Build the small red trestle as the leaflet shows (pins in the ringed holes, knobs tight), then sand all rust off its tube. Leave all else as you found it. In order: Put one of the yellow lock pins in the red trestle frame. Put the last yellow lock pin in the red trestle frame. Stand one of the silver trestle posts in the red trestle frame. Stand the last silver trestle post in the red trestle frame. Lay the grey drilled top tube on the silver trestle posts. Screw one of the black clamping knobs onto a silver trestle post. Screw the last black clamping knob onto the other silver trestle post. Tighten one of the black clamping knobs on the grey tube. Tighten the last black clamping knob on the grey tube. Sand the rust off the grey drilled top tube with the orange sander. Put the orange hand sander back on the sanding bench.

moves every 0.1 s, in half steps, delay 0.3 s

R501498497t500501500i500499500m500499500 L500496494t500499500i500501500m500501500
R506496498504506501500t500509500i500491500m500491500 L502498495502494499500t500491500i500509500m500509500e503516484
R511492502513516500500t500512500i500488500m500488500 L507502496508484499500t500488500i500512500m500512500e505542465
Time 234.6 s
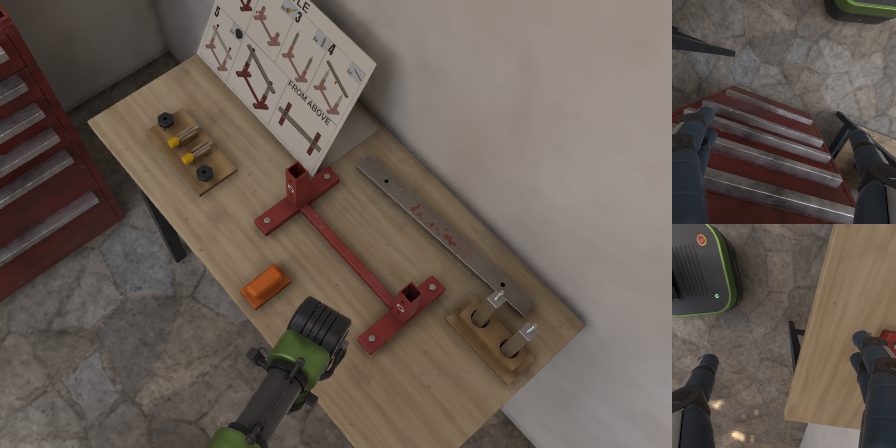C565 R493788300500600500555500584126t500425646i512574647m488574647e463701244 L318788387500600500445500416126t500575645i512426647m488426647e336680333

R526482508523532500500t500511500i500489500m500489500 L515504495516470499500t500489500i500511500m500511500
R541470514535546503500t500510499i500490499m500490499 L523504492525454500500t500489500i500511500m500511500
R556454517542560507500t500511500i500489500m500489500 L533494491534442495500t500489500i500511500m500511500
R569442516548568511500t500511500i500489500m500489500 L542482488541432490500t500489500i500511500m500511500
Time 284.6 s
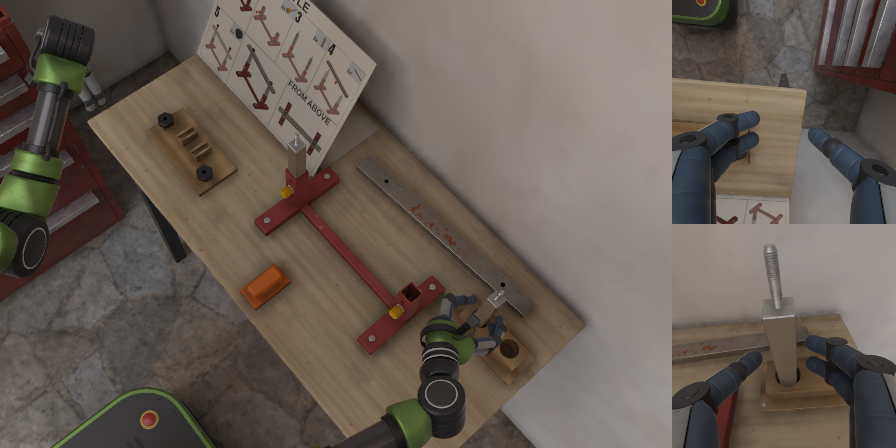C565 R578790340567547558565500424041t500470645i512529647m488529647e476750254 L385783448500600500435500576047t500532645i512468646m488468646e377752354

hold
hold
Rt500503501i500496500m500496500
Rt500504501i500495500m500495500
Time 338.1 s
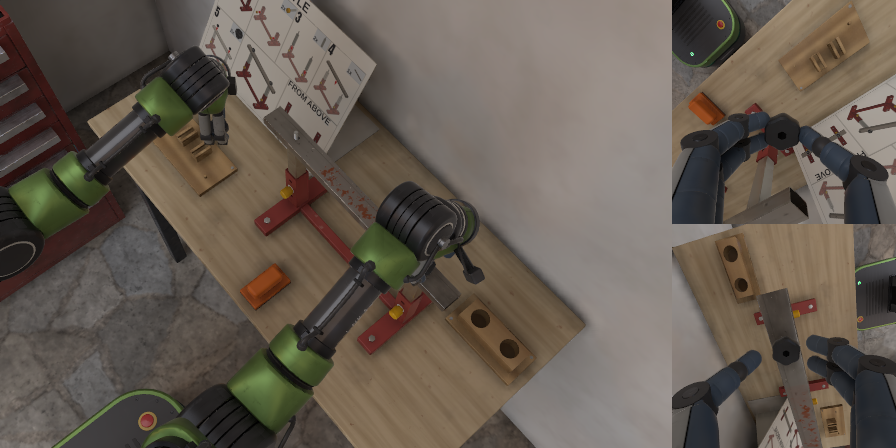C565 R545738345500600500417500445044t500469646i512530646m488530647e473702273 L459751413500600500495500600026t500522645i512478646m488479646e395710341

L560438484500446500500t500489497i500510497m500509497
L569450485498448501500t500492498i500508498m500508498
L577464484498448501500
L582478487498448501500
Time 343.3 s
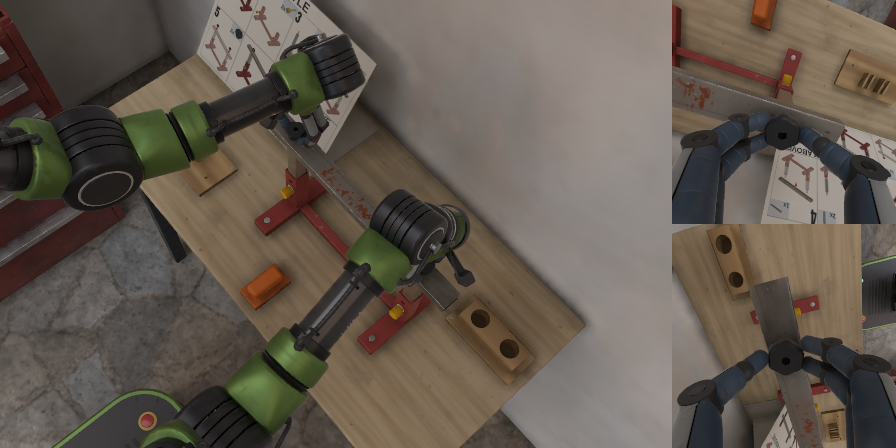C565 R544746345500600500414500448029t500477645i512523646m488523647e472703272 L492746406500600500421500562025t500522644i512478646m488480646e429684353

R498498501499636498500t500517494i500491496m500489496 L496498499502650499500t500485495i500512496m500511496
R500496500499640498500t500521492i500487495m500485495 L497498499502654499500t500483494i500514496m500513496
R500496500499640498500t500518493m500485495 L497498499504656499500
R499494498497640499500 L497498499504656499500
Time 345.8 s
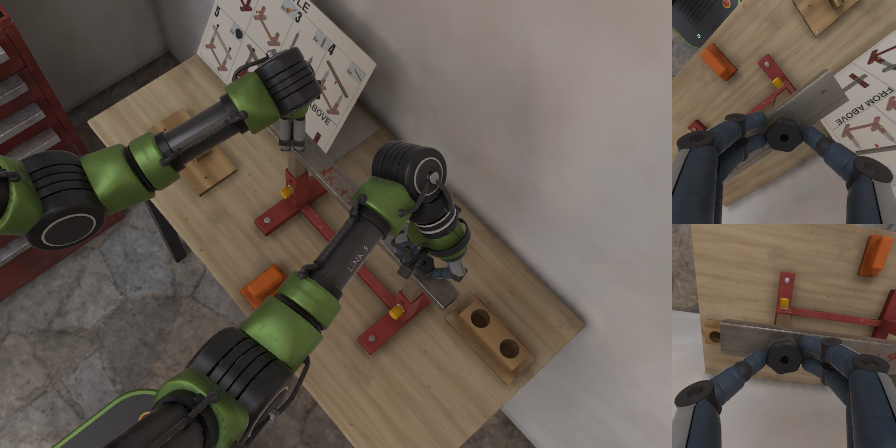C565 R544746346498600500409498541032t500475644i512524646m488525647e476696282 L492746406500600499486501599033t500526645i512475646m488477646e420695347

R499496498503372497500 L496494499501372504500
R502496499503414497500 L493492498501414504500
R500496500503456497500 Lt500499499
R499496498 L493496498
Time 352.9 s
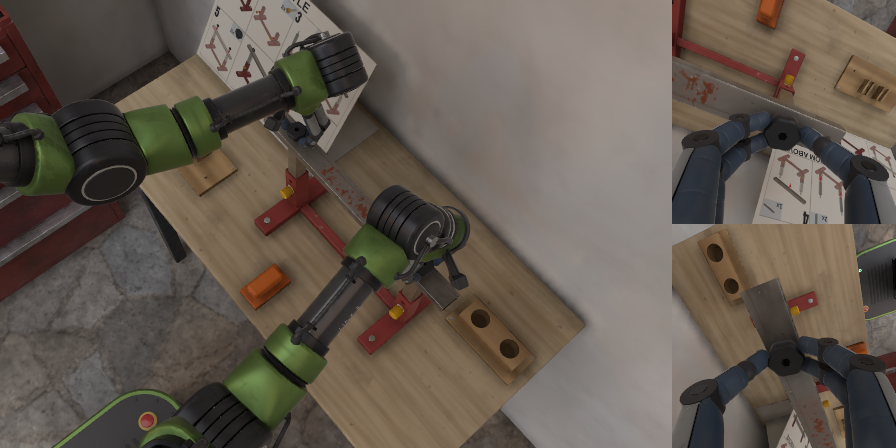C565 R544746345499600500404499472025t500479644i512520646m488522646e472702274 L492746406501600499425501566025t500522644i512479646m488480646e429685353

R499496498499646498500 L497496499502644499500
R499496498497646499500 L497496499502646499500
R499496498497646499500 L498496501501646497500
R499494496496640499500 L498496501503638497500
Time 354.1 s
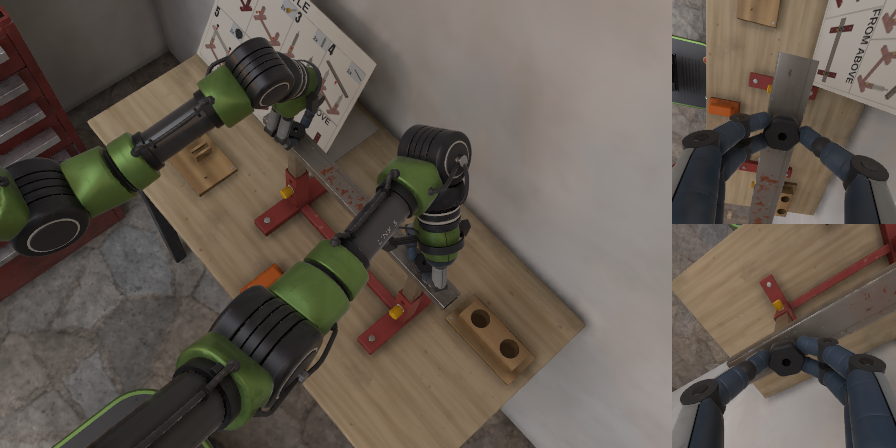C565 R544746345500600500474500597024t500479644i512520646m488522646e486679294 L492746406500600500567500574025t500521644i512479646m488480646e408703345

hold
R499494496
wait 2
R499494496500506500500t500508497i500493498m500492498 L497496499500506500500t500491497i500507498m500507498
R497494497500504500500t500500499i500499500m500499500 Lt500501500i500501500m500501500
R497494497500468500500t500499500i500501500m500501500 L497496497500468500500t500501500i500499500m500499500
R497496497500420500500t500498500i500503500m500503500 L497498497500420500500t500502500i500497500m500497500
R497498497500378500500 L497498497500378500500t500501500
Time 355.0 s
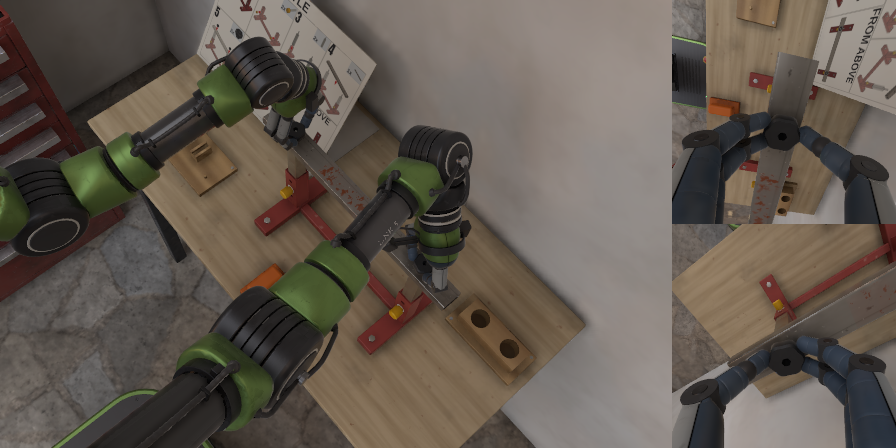C565 R544746345500600500475500597025t500479644i512521646m488522646e486679294 L492746406500600500568500573026t500522644i512479646m488479646e408703346

R499498496499358498500t500499500 L497498499502358499500t500501500
R499498496499350498500 L499496498504350499500
R499498496499348498500 L500496500504346501500
R499498496501346497500 L500496500503346501500
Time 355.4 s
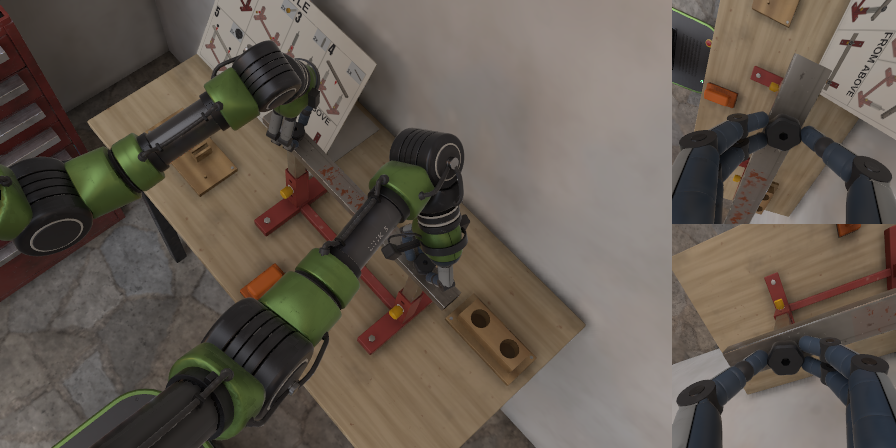C565 R544746345499600501440499580031t500476645i512523646m488525646e480688288 L492746406499600498535502594031t500525645i512476646m488477646e413700345

R499496496501346497500 L498496501503346501500
R499496496503348497500 L497496499503346501500
R499496498502356495500 L497496499501354504500t500500499
R501496497502394495500 L495494498501392504500t500499499
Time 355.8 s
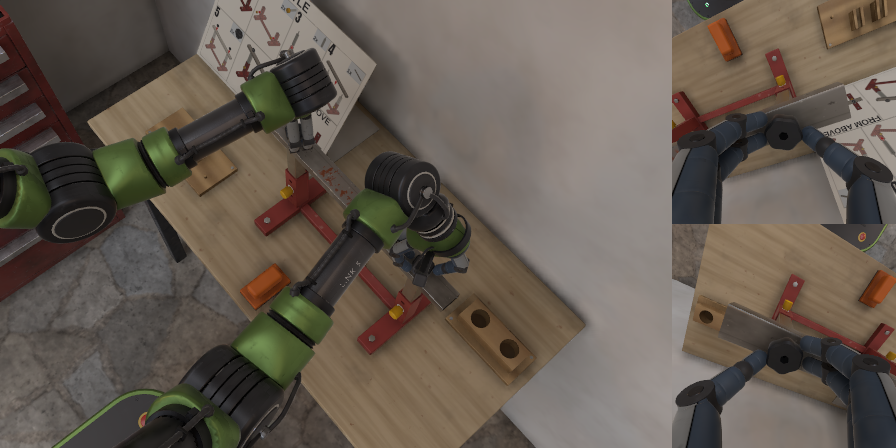C565 R544746345498600500401498511032t500475645i512524646m488525647e474699278 L492746406501600499457501590032t500525645i512476646m488476646e424691350

R502496499503436497500 L494494500501436504500
hold
R497498499502490499500
Rt500499500i500501500 L495496498
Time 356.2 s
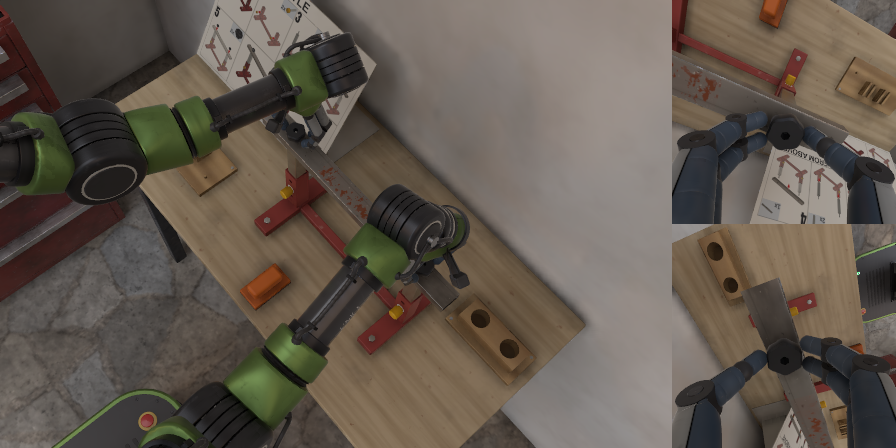C565 R544746345500600499417499444032t500475645i512524646m488525647e472703271 L492746406500600500408500540032t500526644i512476646m488476646e433678356

Ri500502500
hold
Rt500499501m500501500 Lt500501501i500499500m500498500
Rt500499501
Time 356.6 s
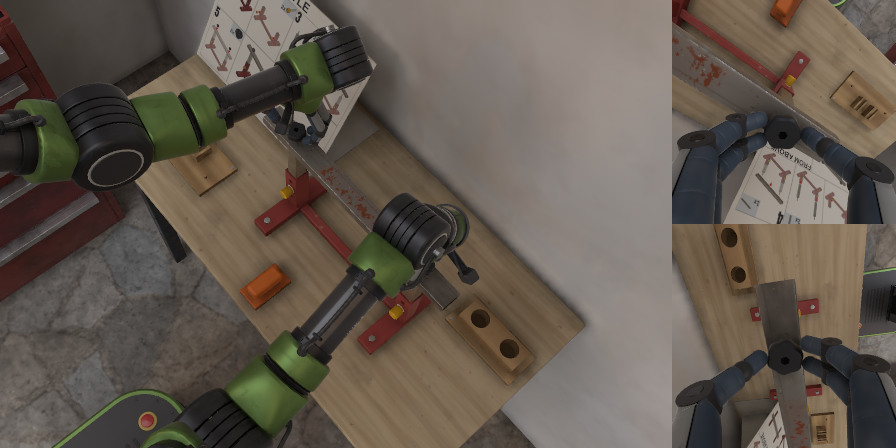C565 R544746345500600500421500438032t500475645i512524646m488525646e472703271 L492746406500600500406499533032t500525644i512476646m488476646e434677357

R497500499 Lt500502501i500499500
Rt500499500
R497500499i500500501 Li500499500
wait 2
R499498498500504500500t500505500i500495500m500495500 L497498499500504500500t500496500i500504500m500505500
R499498498500506500500i500494500 L497498499500506500500
R499498498500508500500t500505500i500494500m500495500 L497498499500510500500i500504500
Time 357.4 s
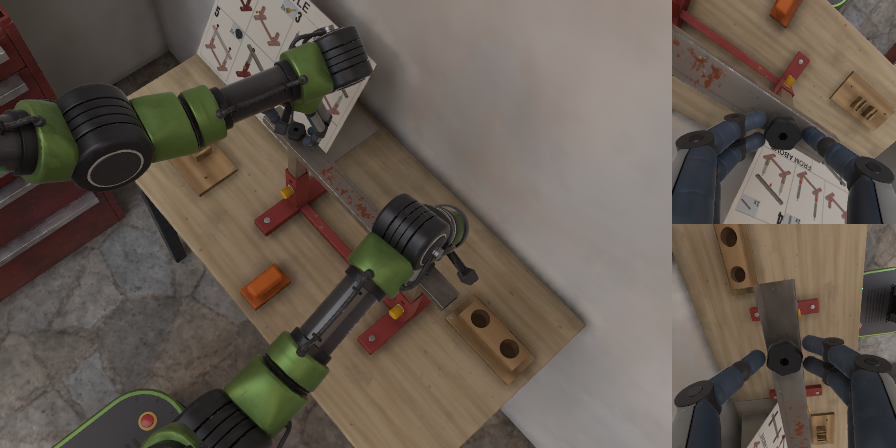C565 R544746345500600500421500438036t500473645i512526647m488526647e472703271 L492746406500600500406500533035t500527645i512474646m488474646e434677357

R497498499500516500500t500501500i500499500m500499500 L497498497499516498500t500501500i500504500m500504500
R497500499500550500500t500507497i500495498m500495498 L497498497499550498500t500494499i500504499m500505499
R497500497498588501500t500513495i500491496m500490496 L497498499499588498500t500486496i500509497m500509497
R497498499500620500500t500514494i500490496m500489496 L497498499500620500500t500480492i500513495m500512495
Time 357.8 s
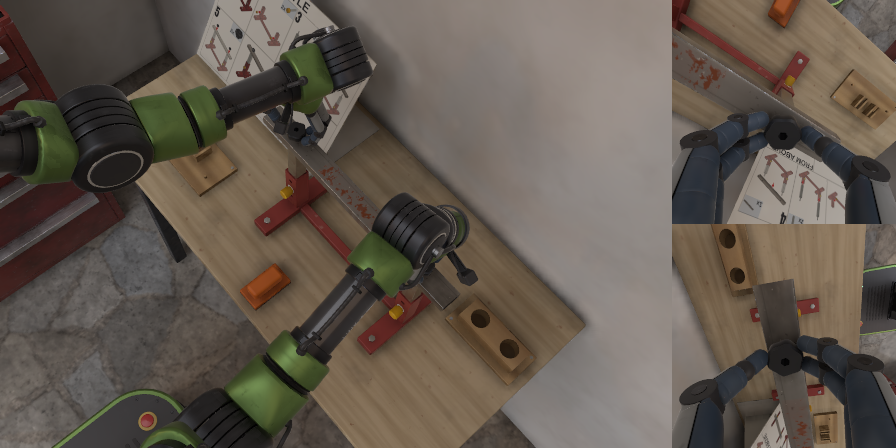C565 R544746345500600500419500442028t500476646i512521647m488522647e472703271 L492746406500600500407500537029t500524645i512478647m488478647e434678356

R497496499499636498500t500516494i500488496m500487496 L496496499502636499500t500482493
R498496501499644498500t500517494i500488496 L496496499503642501500i500514496m500514496
R499496498499646498500t500516494m500487496 L496496499502644499500t500483494
R499496498499646498500 L497496499502644499500
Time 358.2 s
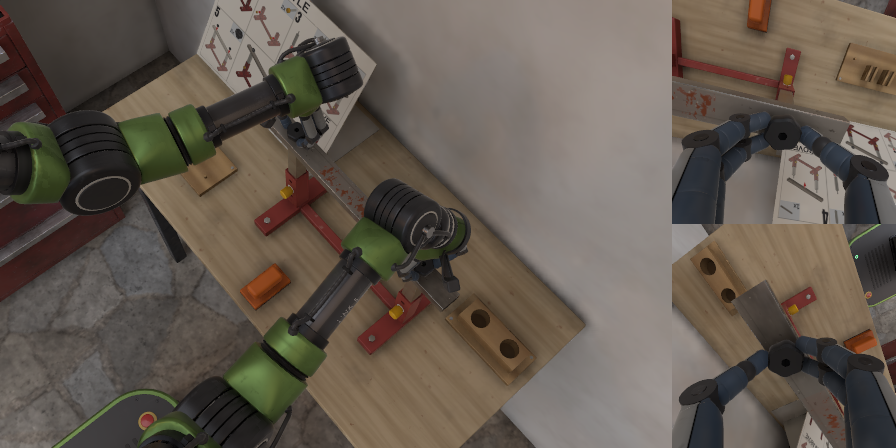C565 R544747345498600500401498490024t500479644i512520646m488521646e473700276 L492746406500600499438501579024t500521644i512479646m488480646e426688351

R499496498497646497500 L497496499504644499500m500514495
R499496498497646499500 L497496499504646499500
R499494496496638499500 L498496501503638497500
R500494494496604499500 L498496501503602497500
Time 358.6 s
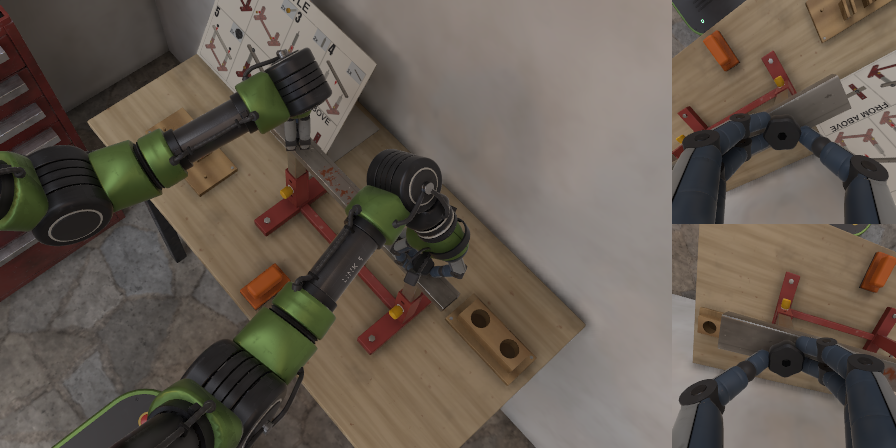C565 R544747345499600502421498562024t500479644i512520646m488521646e478692286 L492746406499600498510502600024t500521644i512479646m488480646e416698346

L499496503503560497500
L500496500t500484495i500513496m500513496
hold
hold
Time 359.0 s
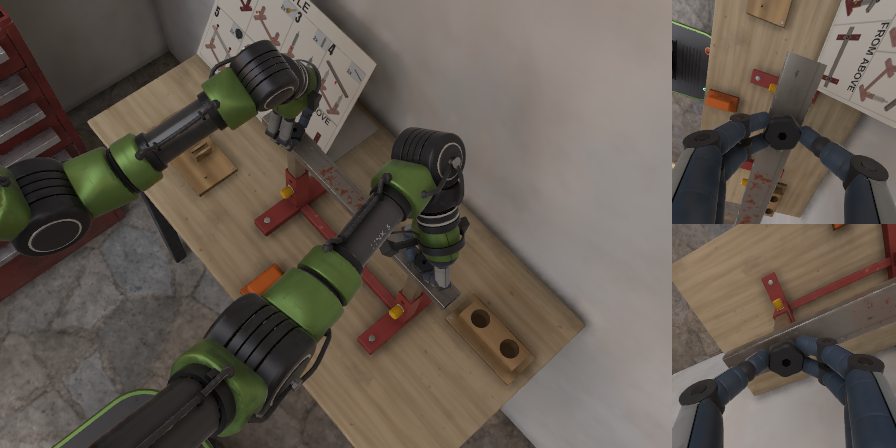C565 R544747345500600500470500595024t500479644i512520646m488521646e485680294 L492746406499600500565500576024t500521644i512479646m488480646e409703345

Lt500485494i500512496
Lt500485495m500512496
R497496497500502500500t500510497i500492498m500491498 L497496499500502500500t500491497i500507498m500507498
R497496497500508500500t500502500i500499500m500498500 L497496499500508500500t500498500i500501500m500501500
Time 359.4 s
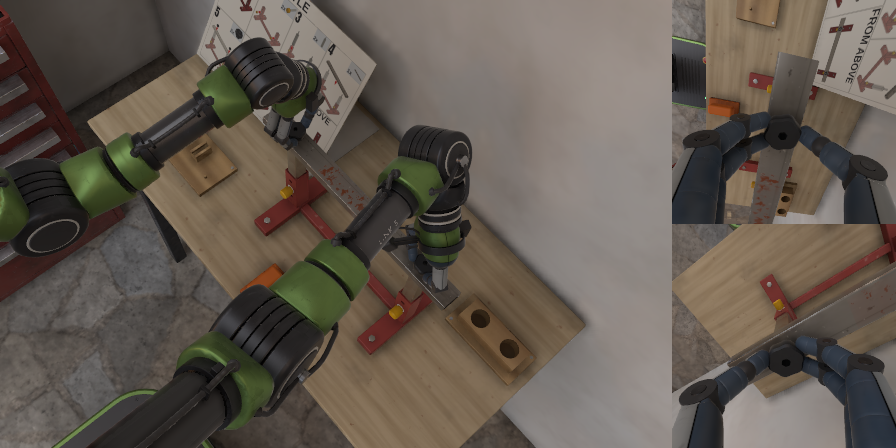C565 R544747345500600500474500597024t500479644i512520646m488521646e486679294 L492746406500600500568500574025t500522645i512479646m488480646e408703345

R497496497500496500500t500499500i500501500m500501500 L497496499500496500500t500501500i500499500m500499500
R497498499500452500500t500498500i500502500m500502500 L497498497500452500500t500502500i500498500m500498500
R497498499502406499500i500502500m500502500 L497498497500406500500t500503500i500497500m500497500
R497498497500370500500 L497498497500370500500
R498498494499356498500 L499498498502354499500
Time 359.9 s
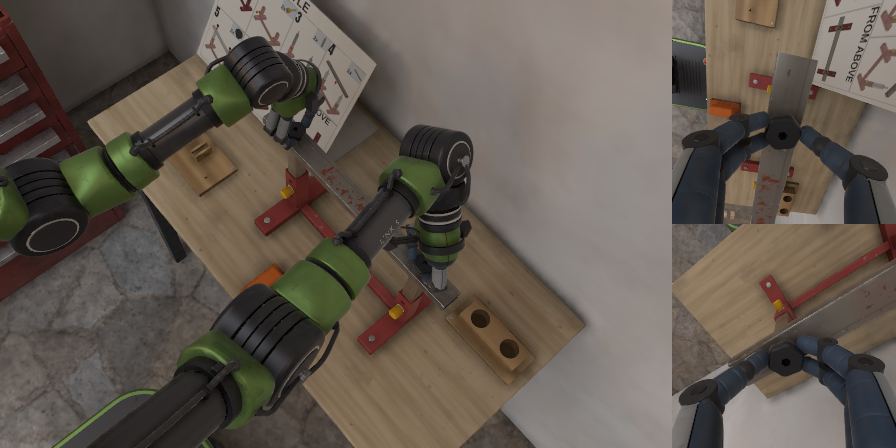C565 R544746345500600500474500597028t500477645i512521646m488523646e486679294 L492746406500600500568500574028t500523645i512478647m488478647e409703345

R499498496499350498500t500500499 L500496500502348499500
R499498496499348498500 L500496500504348501500t500501499
R499498496501346497500 L500496500503346501500
R499496496501346497500 L498496501503346503500
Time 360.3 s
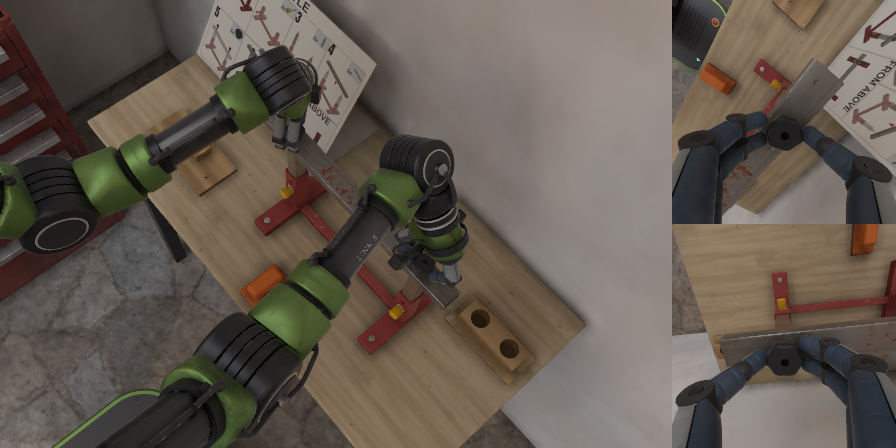C565 R544746346499600501421499562031t500476645i512523646m488524646e477692285 L492746406500600498510502600033t500526645i512475647m488476647e416698346

R499496496503348497500 L497496499503346501500t500499501m500498500
R499496498502364495500t500501500 L496494499503364503500t500499501
R502496499502406495500 L494494500501406504500
R500496500503448497500
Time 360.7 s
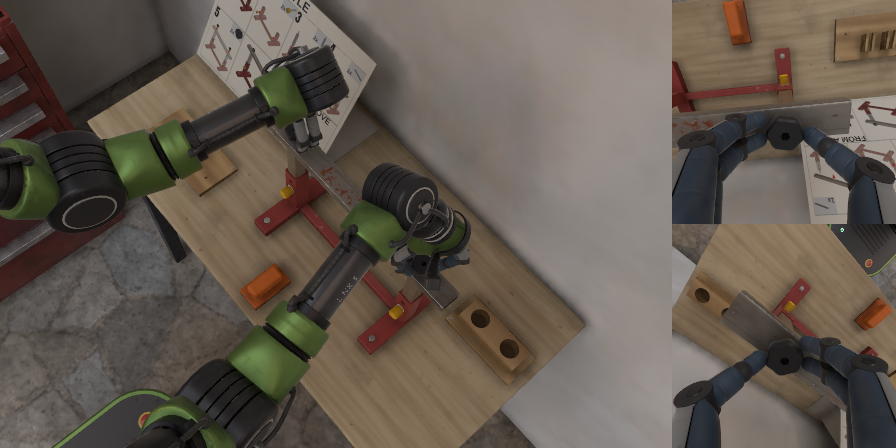C565 R544747345498600499401498485031t500475644i512523646m488524646e473701275 L492747406501600499434501575034t500527645i512475647m488476647e428686352

L493496498
hold
L495498498500498500500i500499500
hold
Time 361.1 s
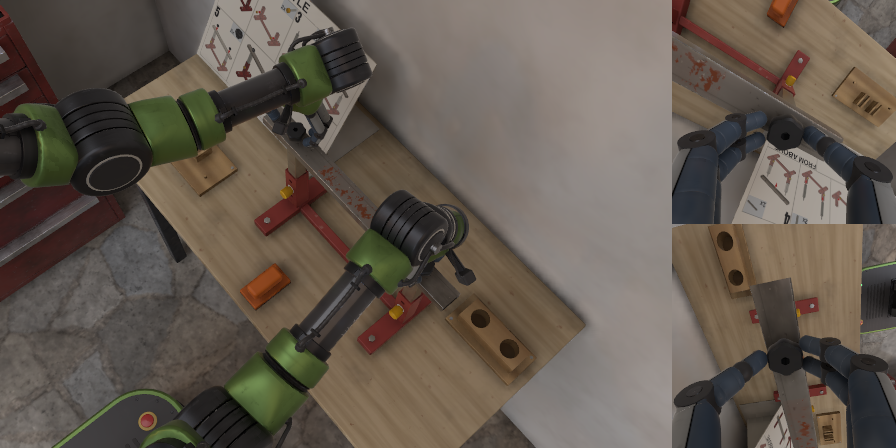C565 R544746346500600500420500439031t500476644i512523646m488524646e472703271 L492746406500600500406500535035t500527646i512475647m488474647e434677357

Lt500501500
R499500498500502500500t500502501i500496500m500495500 Lt500495500i500505500m500506500
R499500498500504500500 L497498497500504500500
R497500497500508500500t500497501 L497498497500508500500t500495500i500505500m500506500
R497500497500510500500t500504499i500497499m500497499 L497498497500510500500t500497499i500502499m500502499
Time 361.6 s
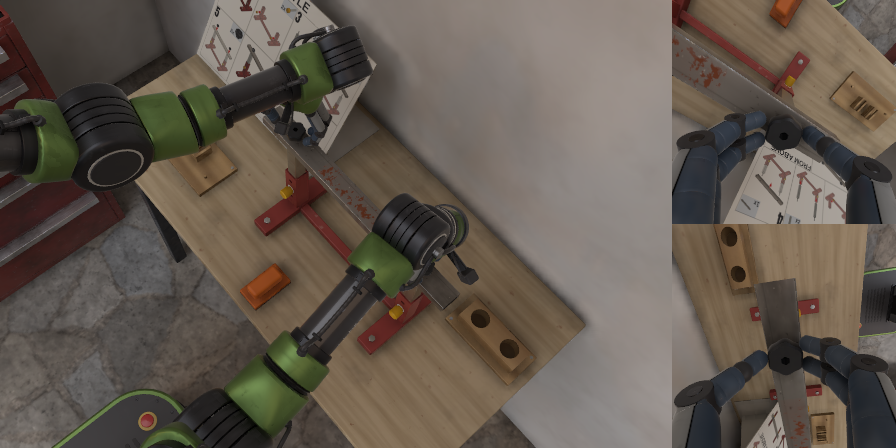C565 R544746346500600500421500438031t500476644i512523646m488524646e472703271 L492746406500600500406499533035t500527646i512474647m488474647e434677357

R497500497500526500500t500512496i500492497m500493497 L497498497499526498500t500491496i500506497m500507497
R497500499498562501500t500520493i500488496m500488496 L497498499499562498500t500485494i500510496m500510496
R497498499498598501500t500517494i500488496m500488496 L499496498499598498500m500511496
R497498499500626500500t500517494i500487496m500486496 L497496499500626500500t500484494i500511497m500512496
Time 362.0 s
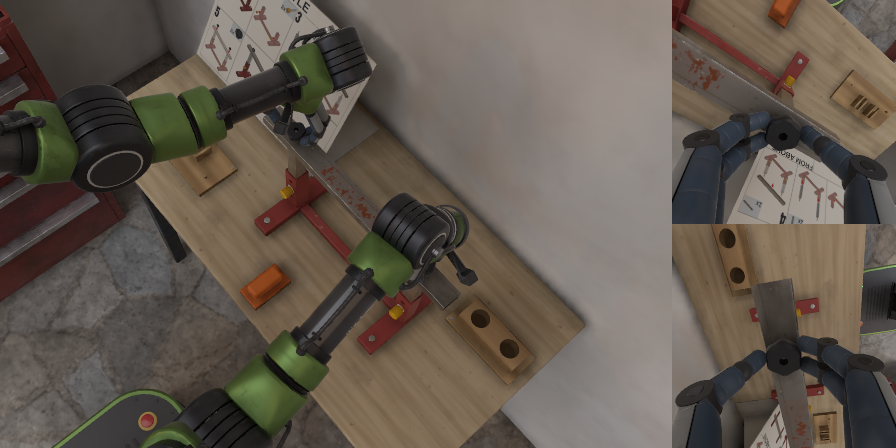C565 R544746345500600500419500441028t500475645i512520646m488521646e472703271 L492746406499600500407499537027t500523646i512478646m488479647e433678356

R499498498499638498500 L497496499502638499500t500483493i500512496m500513495
R499498498499644496500 L497496499502644499500
R499496498499646496500 L497496499504646499500
R499496498499646496500 L497494499504646499500t500484494
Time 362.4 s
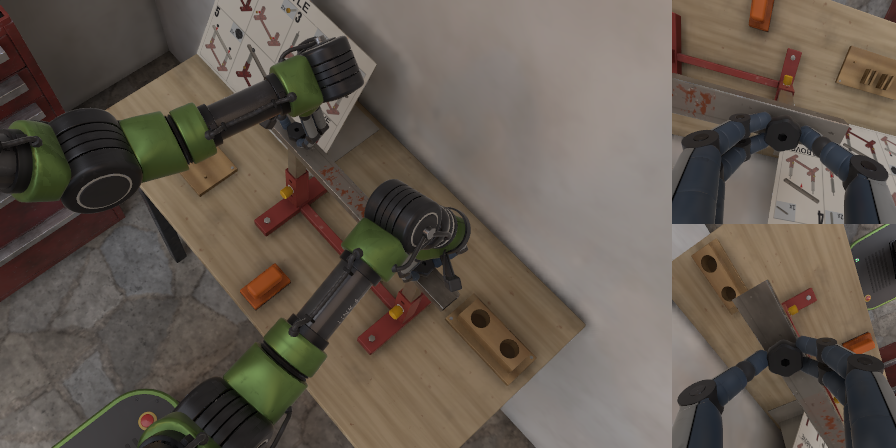C565 R544747345498600500401498486025t500478644i512519646m488521646e473700277 L492747406500600499435501576025t500521644i512479646m488479646e426689350

R499496498497646499500 L499494498504646499500
R499496496497646499500 L500494500504644499500
R498496494497630499500 L500494500503628497500
R500496494496590499500 L501494502503590497500
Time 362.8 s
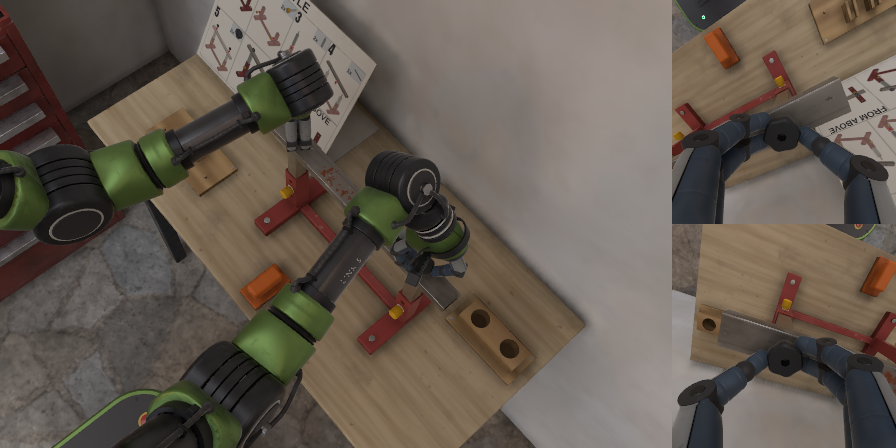C565 R544747345499600501419499558025t500478644i512519646m488521646e479691287 L492747406499600498506502600024t500521644i512479646m488479646e415699346

R500496494496550501500
hold
R498496494500508500500
Rt500516495 L499494496499502498500
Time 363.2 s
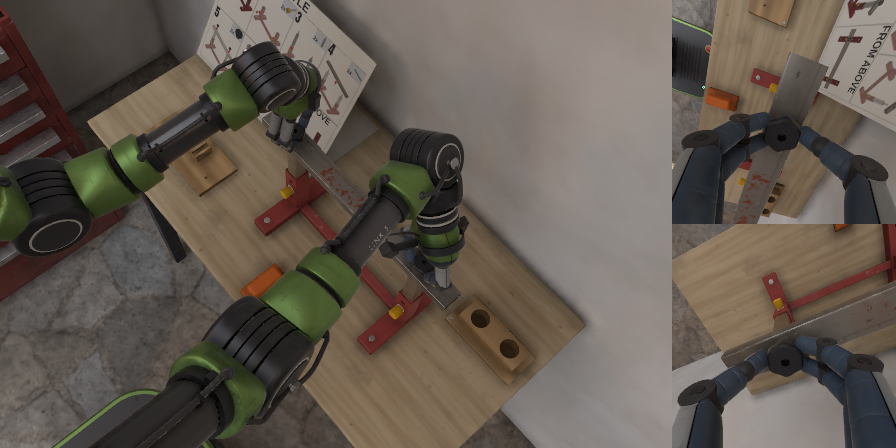C565 R544747346500600500469500595025t500478644i512520646m488521646e486680294 L492747406499600500564501577024t500521644i512479646m488479646e409703345

R498496494t500511497i500492498m500490497
hold
hold
Rt500512496
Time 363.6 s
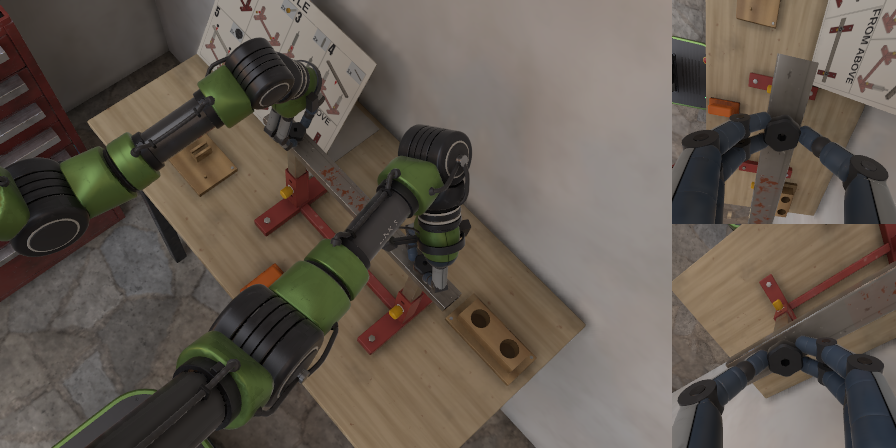C565 R544747345500600500474500597025t500478644i512520646m488521646e486679294 L492747406500600500568500574024t500521644i512479646m488479646e408703345

hold
R498496494 L499492496
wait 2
L499492496
hold
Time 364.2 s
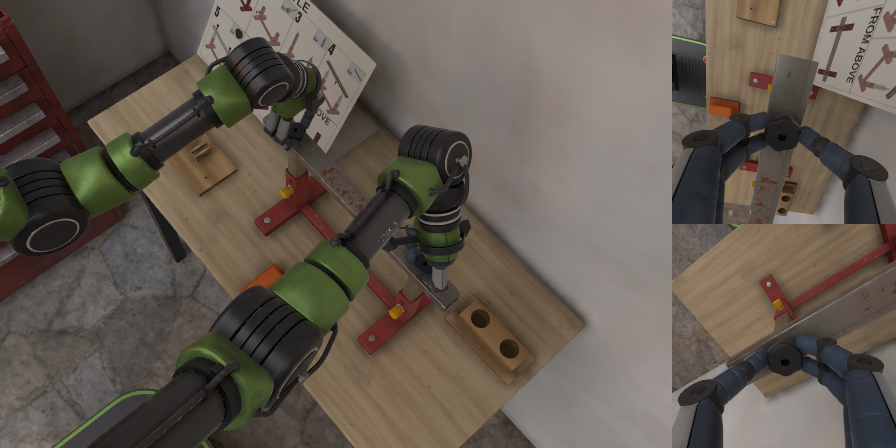C565 R544746345500600500474500597026t500478644i512520646m488521646e486679294 L492746406500600500568500574024t500521644i512479646m488479646e408703345

R498496494
hold
Rt500510497i500492498m500492498 Lt500487495i500511496m500512496
R498496494500506500500t500504499i500497499m500496499 L499494496500506500500t500494499i500505499m500505499
R498496494500508500500t500499500i500501500m500501500 L499494496500508500500t500501500i500499500m500499500
R498496494500476500500t500498500i500502500m500502500 L499494496500476500500t500502500i500498500m500498500
R499498496500428500500t500497500i500502500m500502500 L497496497500428500500t500502500i500497500m500497500
R497498497500384500500 L497498497500384500500
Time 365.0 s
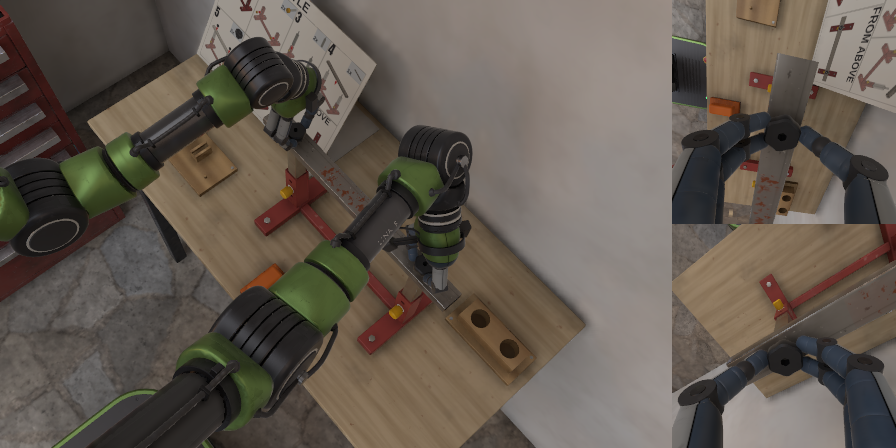C565 R544746345500600500476500597028t500477645i512521647m488523647e486679294 L492746406500600500569500572027t500522645i512478646m488479646e408703345

R497498497500360500500t500499500 L497500499500360500500i500499500
R499498496499352498500t500501500 L499498498503352501500t500500499
R499498496499348498500 L500498500503348501500
R499498496499348498500i500502500m500501500 L500496500504346501500
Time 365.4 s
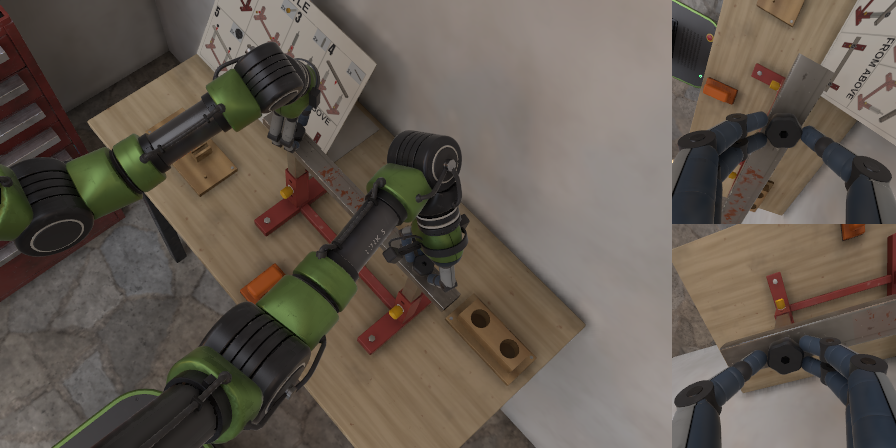C565 R544746345499600501435499576032t500474645i512523647m488524647e481688289 L492746406500600498529502596032t500525645i512476646m488476646e413701345

R499496496501348497500t500499501 L498496501503346501500
R499496496503348497500i500502500 L497496499503346503500
R499496496503350497500 L497494499501350504500t500498500
R501496497502384495500 L495494498501384504500
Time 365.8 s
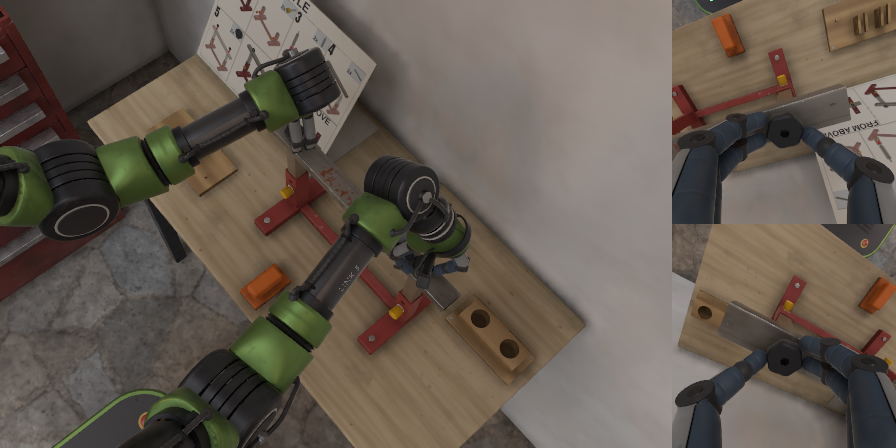C565 R544747345498600499400498506033t500475645i512524647m488525647e474699278 L492746406501600499451502587032t500525644i512476646m488476646e424691349

R502496499502428495500t500501499 L493494498501428504500
R502496499503466497500 L493496498501466502500
Rt500500499
Rt500499501m500501500 L496496499
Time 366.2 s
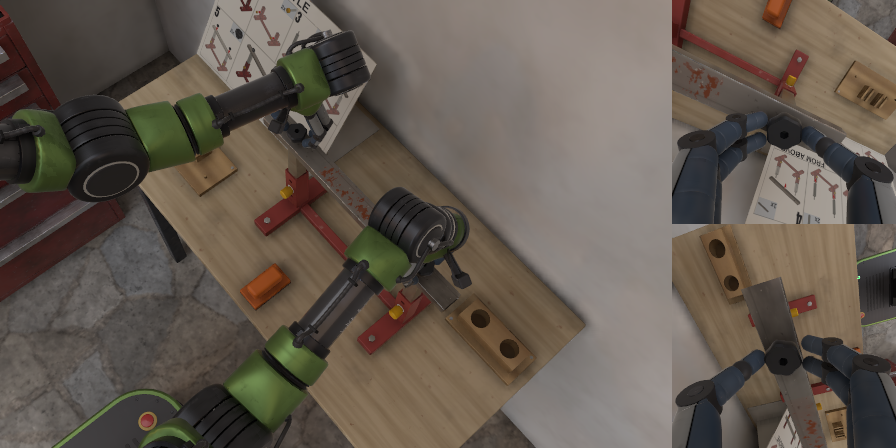C565 R544746345500600499418499443034t500474645i512525647m488525647e472703271 L492746406500600500408500538032t500525644i512476646m488476646e433678356

hold
hold
Ri500501500 Lt500501500
hold
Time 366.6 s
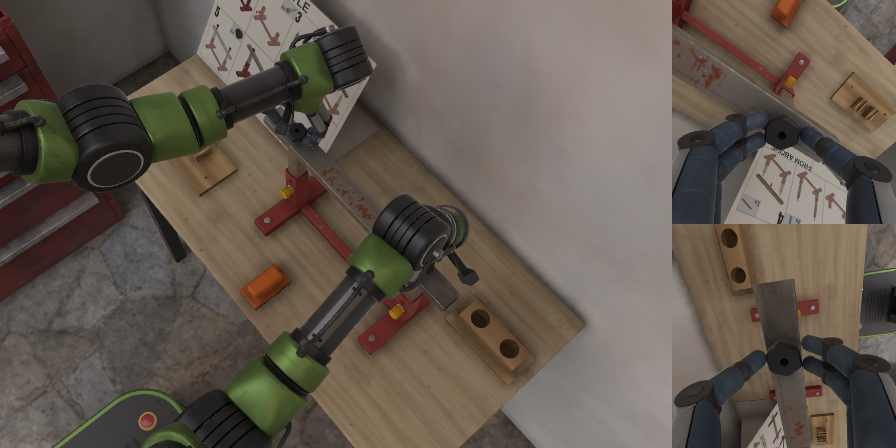C565 R544746345500600500421500438035t500473646i512525647m488526647e472703270 L492746406500600500406500533031t500524644i512476646m488476646e434677357

hold
R496500501 L495500498
hold
Lt500499500
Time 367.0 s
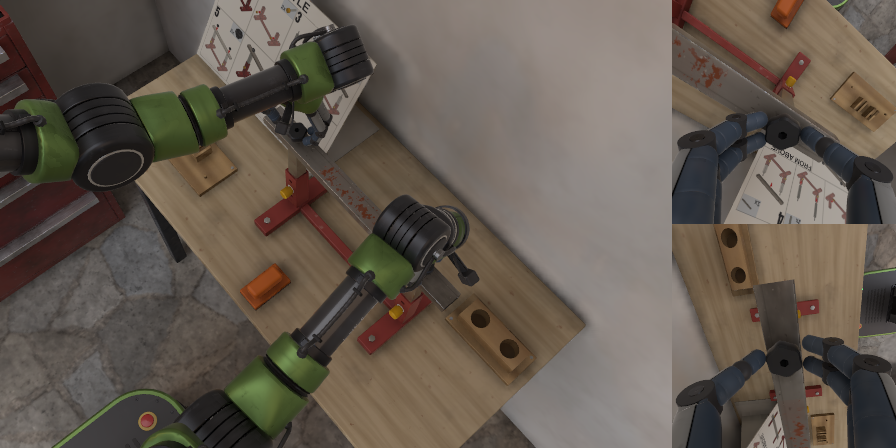C565 R544746345500600500421500438035t500473646i512526647m488526647e472703270 L492746406500600500406500533032t500525644i512476646m488476646e434677357

L497500499t500500501i500499500m500499500
Lt500501501
L497498499t500502501
Li500499500m500499500
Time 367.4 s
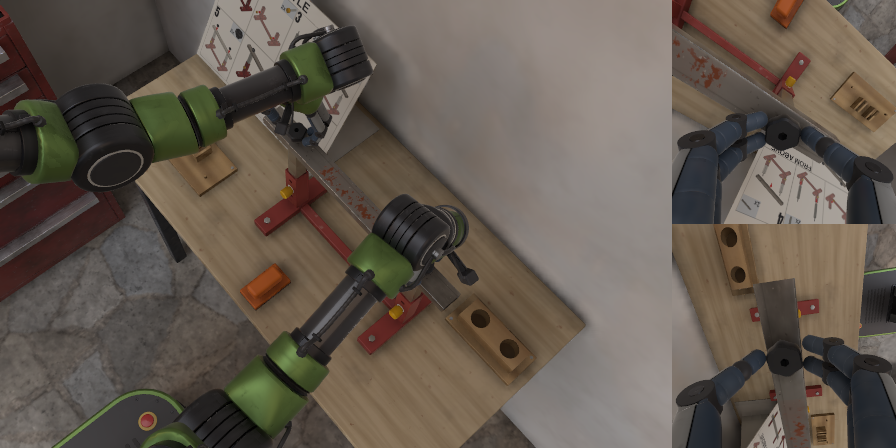C565 R544746345500600500421500438035t500473646i512526647m488526647e472703271 L492746406500600500406500533032t500525645i512476646m488476646e434677357

R497498499500502500500t500506500i500495500m500494500 L495496498500502500500t500495500i500504500m500505500
R497498499500504500500 L495496498500504500500t500495500m500505500
R497498499500508500500i500495500 L495498498500508500500t500495500m500505500
R497498499500510500500t500503499i500499499m500498499 L496498499500510500500t500498499i500501500m500501499
R499498498500524500500t500509497i500495498m500493498 L496498499500526500500t500491497i500506499m500506498
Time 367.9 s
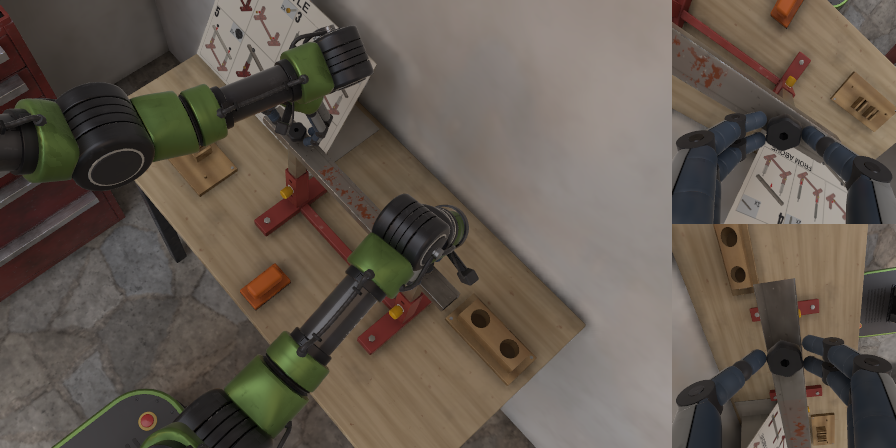C565 R544746345500600500421500439031t500476646i512524647m488524647e472703271 L492746406500600500406500533030t500524645i512476646m488477647e434677357

R499498496500562500500t500514494i500491497m500489496 L497498499500562500500t500484493i500512496m500512496
R497498497500598500500t500512496i500492498m500490497 L497498499501598497500t500481492i500515495m500514495
R497496497500626500500t500509497i500494498m500492497 L497498497502626499500t500483494m500514496
R497496499499638498500t500510496i500493498m500490497 L495496498502638499500
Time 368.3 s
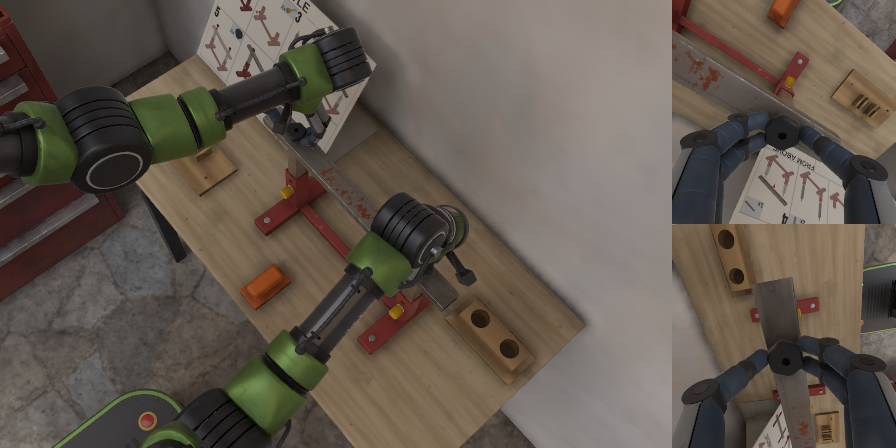C565 R544746345500600500417500445026t500478645i512521646m488522647e472703272 L492746406500600500409500541027t500522645i512477646m488478646e432680356

R499496498499644498500t500513495i500491497m500489496 L495496498503644501500t500483494i500515495m500514496
R500496500499646498500t500515494i500490497m500487496 L497496499502644499500
R500496500497646499500t500516494i500488496m500486495 L498496501502644499500
R499496498497646499500t500516494 L498496501502644499500
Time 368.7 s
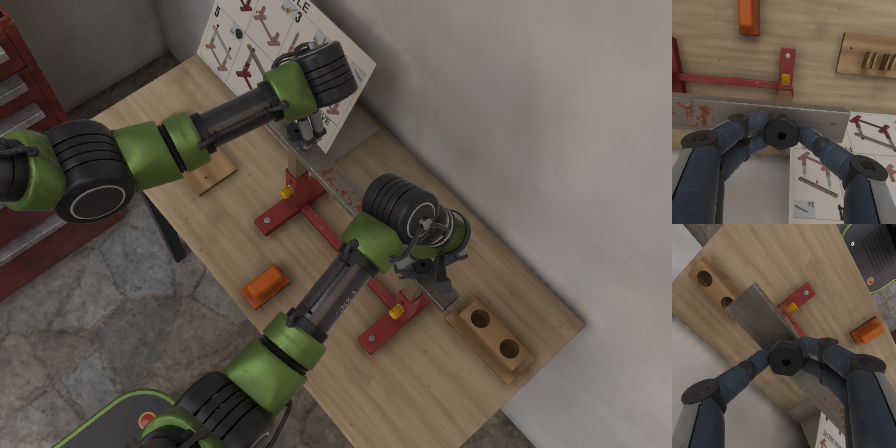C565 R544747345499600500400499505025t500479645i512521646m488522646e474698279 L492746406500600499451501587025t500521644i512478646m488479646e423693349

R499496498497646499500m500485495 L497496499501644497500
R498494494497630499500t500517494 L498496501503630497500
R498494494496590499500 L500496500503590497500
hold
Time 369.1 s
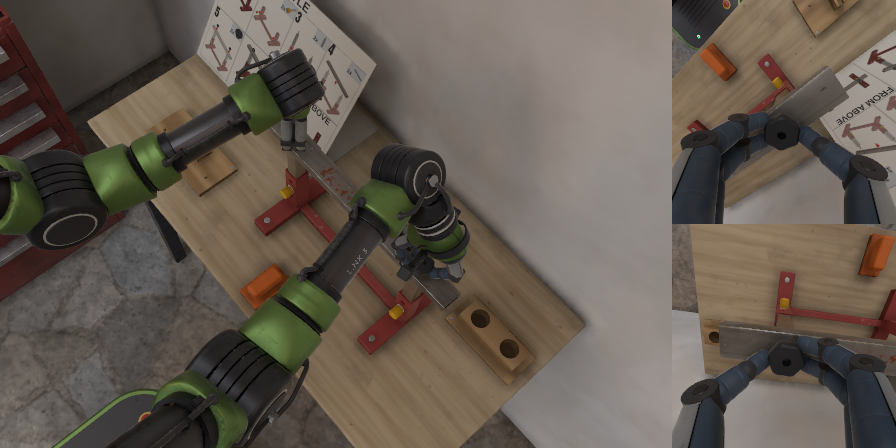C565 R544747345499600501432498573024t500480644i512521646m488522646e481687289 L492746406499600499525502597025t500521644i512478646m488479646e412701345

L500496500501520497500
Rt500512496i500491498m500488497 Lt500487496i500512497m500511497
Rt500511497i500492498m500490497 Lt500488497i500511497m500509497
R498494494500502500500
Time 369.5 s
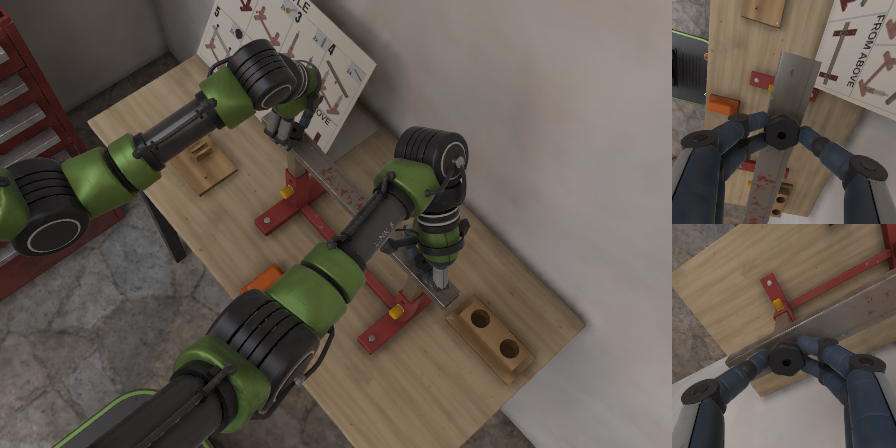C565 R544747345500600500472500596024t500480645i512521646m488522646e486679294 L492746406499600500566500575025t500521644i512478646m488479646e408703345

Rt500511497i500492498 Lt500488496i500510497
R497496497
Rt500510497i500493498m500490497
R497496497500502500500t500506498i500496499m500494498 L497496497500502500500t500493498i500506498m500505498
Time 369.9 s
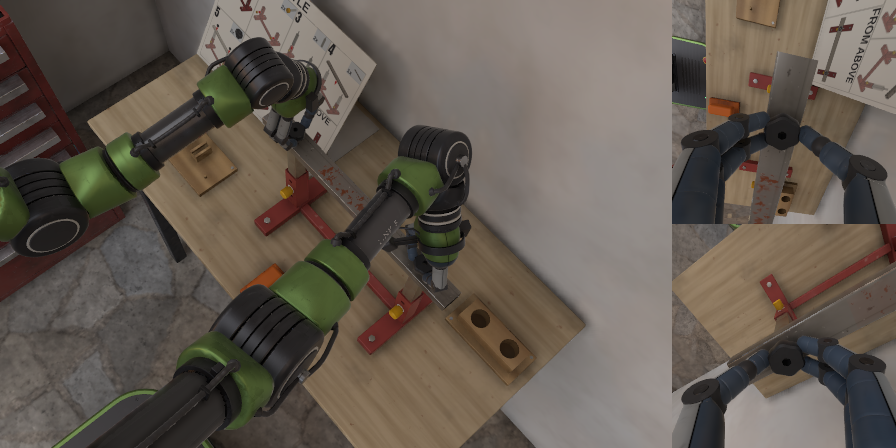C565 R544747345500600500474500597025t500479645i512521646m488522646e486679294 L492746406500600500568500574026t500522645i512478646m488479646e408703345

R497496497500508500500t500501500i500499500m500499500 L497496497500508500500t500499500i500501500m500501500
R497496497500494500500t500499500i500501500m500501500 L497498497500496500500t500501500i500499500m500499500
R497498499502452499500t500498500i500503500m500502500 L497498497500452500500t500502500i500498500m500498500
R497498499502406499500t500497500i500504500m500504500 L497498497500406500500t500503500i500497500m500497500
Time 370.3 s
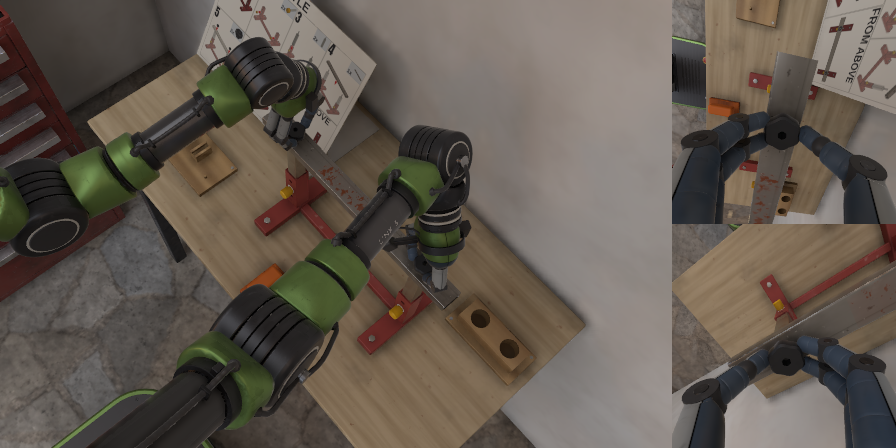C565 R544747345500600500475500597026t500478645i512521646m488523647e486679294 L492746406500600500568500573027t500522645i512477646m488478646e408703345

R497500497500372500500m500503500 L497498497500370500500
R499498496499356498500i500501500m500501500 L499498498502354499500i500499500
R499498496499348498500t500499499 L500496500502348499500
R499498496499346498500 L500496500504348501500t500500499
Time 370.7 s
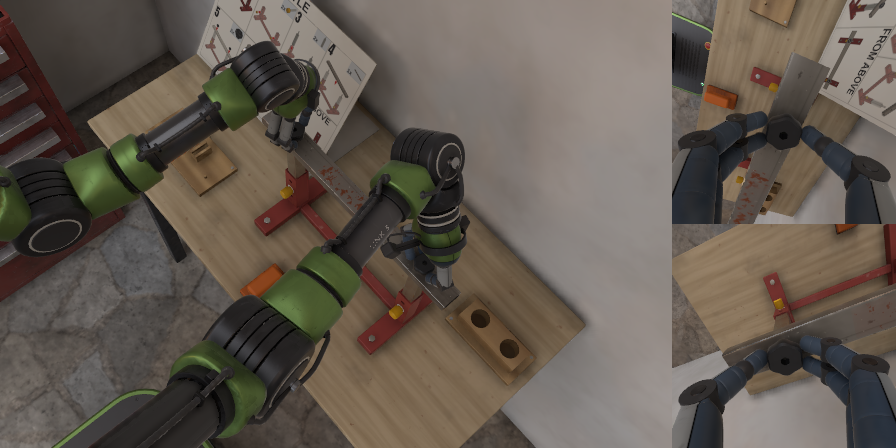C565 R544747346499600501443499582033t500475646i512525646m488526647e482686290 L491747406499600499539501592033t500526646i512475647m488476647e411701345

R499498496499346498500 L500496500503346501500
R499496496501348497500 L498496501503346503500
R501496496503348497500 L498496501503346501500
R501496497503364497500 L496494499501364504500
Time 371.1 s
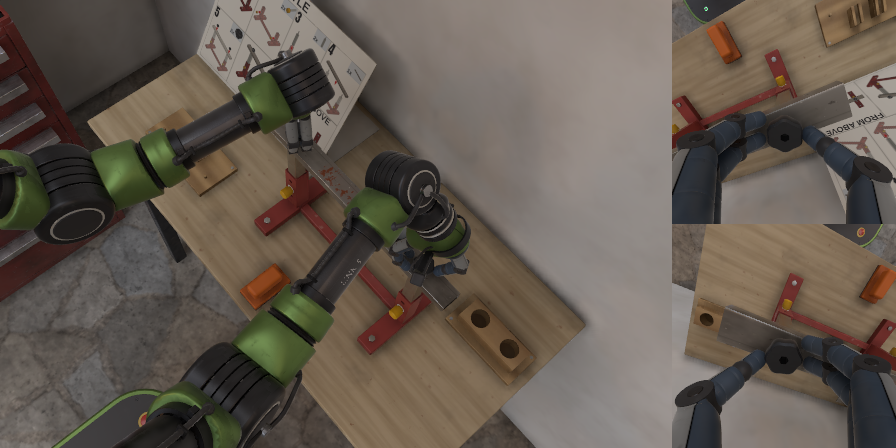C565 R544747346498600500401498515034t500474645i512525646m488526647e474697280 L492747406501600499460501592035t500527645i512474647m488475647e422693348

R501496497503406497500 L494494500501406504500
R500496500503448497500 Lt500499501
Rt500500501
R497498499t500499501i500501500 Lt500500501m500499500
